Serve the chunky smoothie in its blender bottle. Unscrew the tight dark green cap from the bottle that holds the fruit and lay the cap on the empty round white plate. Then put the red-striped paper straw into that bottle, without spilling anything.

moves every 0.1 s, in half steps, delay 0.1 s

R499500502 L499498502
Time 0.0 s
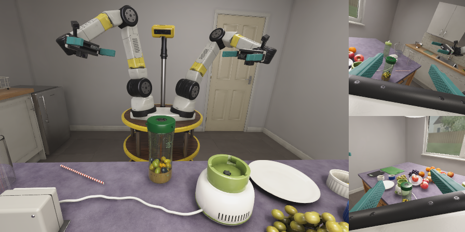C519 R432491411578507438440477423110e431444511 L566491436420507440440489579110e573461547

R506508496502500501500 L491504495495502488500
R516520486504498502500 L478510482485504468500
R524534474507496504500 L465516468476508447500
R532546469509496505500 L454524458467514429500
R538552466511496505500 L448528453464522421500
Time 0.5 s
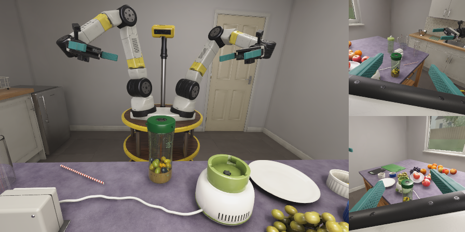C519 R437496406579511439442479421110e429445508 L560494431422523442445517582110e571459545

R542556461512494506500 L449528451465530419500
R543560459512494506500 L449526451466536422500
R543560459512496506500 L449526451470542424500
R543558459512496506500 L450526454472548427500
R542558458512496506500 L450524454474554428500
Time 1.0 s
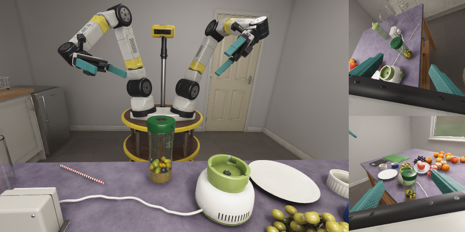C519 R449513395581522445448485416110e425446498 L547501417436562454506564577110e563452533

R543558459512494506500 L450524452475560431500
R543558459512494508500 L450524452477566436500
R543560459512496508500 L450522452479572440500
R542560461512496506500 L452520453479580444500
R542558463511496505500 L453518456479586449500
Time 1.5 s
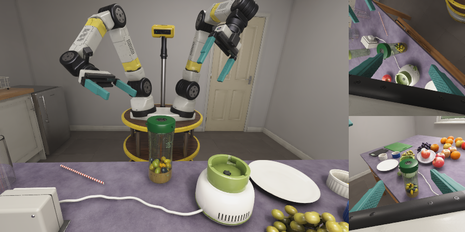C519 R461529383582533453453492412110e421450483 L533508402459587471581549533110e544445511

R542558461511496505500 L456518459478592455500
R543562464510496503500 L461518462480596460500
R541564467508496502500 L463516463481598463500e443518432
R537568472503498499500 L461514462482602466500
R533570479500498496500 L459514461484604469500
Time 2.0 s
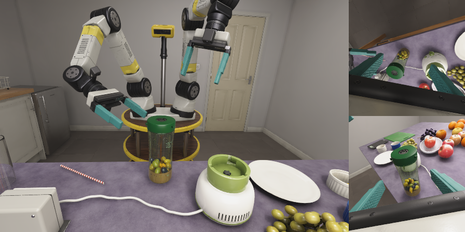C519 R473547372583539460457499410110e420458465 L522513390476596483583511446110e522447491

R527570482499498493500 L461514462486606475500
R523564487497500492500 L461514462487606477500
R519554494496500491500 L464514466487608477500e476526447
R515542497496500491500 L465514468488608480500e477528448
R508526497 L466514469490608484500e485528450
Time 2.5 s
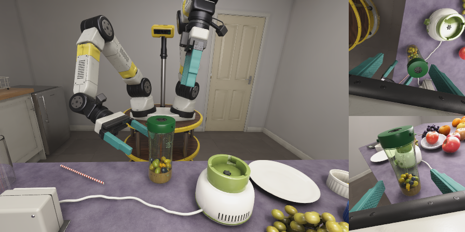C519 R480566368586531460458500409110e416473447 L510518378487599491487489402110e514454473

L471514469492610485500e490530450
L467518467494608486500e486536444
L459524461497606485500
L457538457498606486500
L457552457502606487500
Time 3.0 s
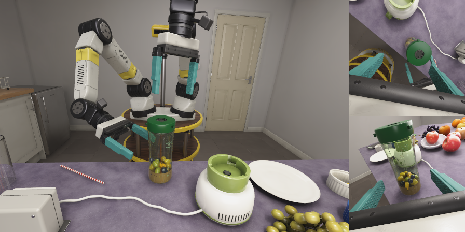C519 R480567368586531460458500409110e416474446 L501523369495600496412493452110e511462461

R503498504 L467546467503588490500
L481532481503558495500e518536455
L490520493501538498500e550526465
L498510495500524500500e548520473
Le522514484
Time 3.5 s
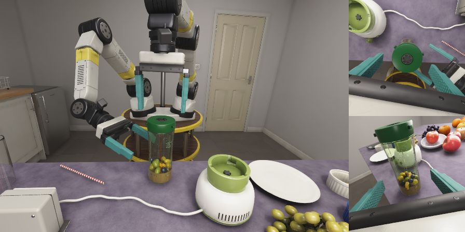C519 R480567368586531460458500409110e416474446 L495533362500600501401500513110e514473447

hold
L498498504
hold
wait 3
R503498504 L502498505
L503498508
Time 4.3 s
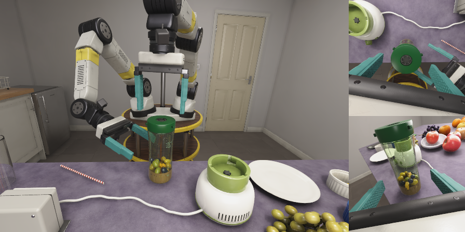C519 R480567368586531460458500409110e416474446 L494533361500600501401500515110e517474446

R503498504
hold
hold
R516500495 L501512503
R533504488 L503526504
R549508480 L504540502
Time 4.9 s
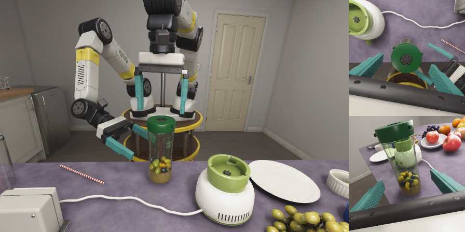C519 R481567367586531460458500409110e416474446 L494534362500600501401500515110e517473447

R558510476 L504546502
R563510474 L503540504
R560510475 L503526504
R549508480 L501512503
R533504488 L501504503
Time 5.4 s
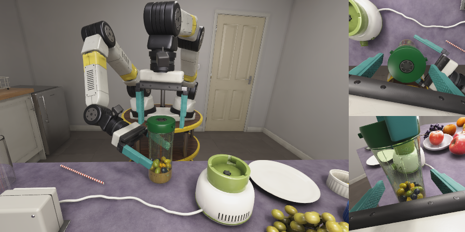C519 R496570361586531460458500409110e422478439 L494544362500600501401500515110e518473447

R516500495
hold
hold
R501498503500500500460 L501498503498500499460
R502498501500500500460 L501498503500500500460
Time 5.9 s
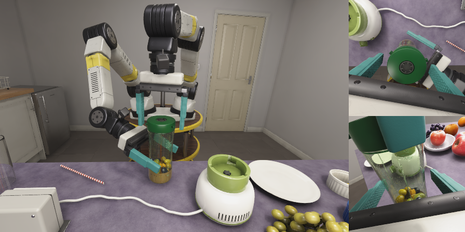C519 R501571359586531460458500409110e424480437 L494545362500600500401500515110e518473447

R501498503500500500460 L501498503500500500460
R501500503
hold
R501498503500500500460 L501498503499500502460
R501498503500500500460 L501498503499500502490
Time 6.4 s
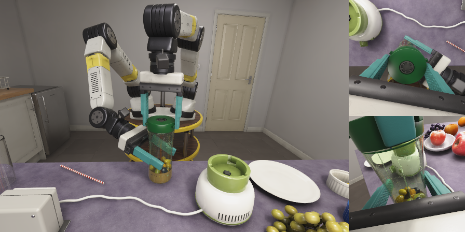C519 R501571359586531460458500409074e424480437 L494545362500600500401500515083e518473447

R501498503500500500490 L501498503500500500490
R501498503500500500490 L501498503500500500490
R501498503500500500490
hold
hold
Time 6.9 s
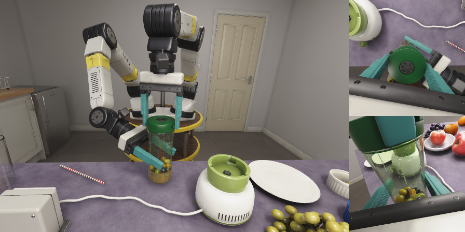C519 R501571359586531460458500409074e424480437 L494545362500600500401500515083e518473447

hold
hold
L501498503500488500500
R502498501500502500500 L501498503500470500500
L501498503499446502500
R501498498498512499500 L502498501500424500500
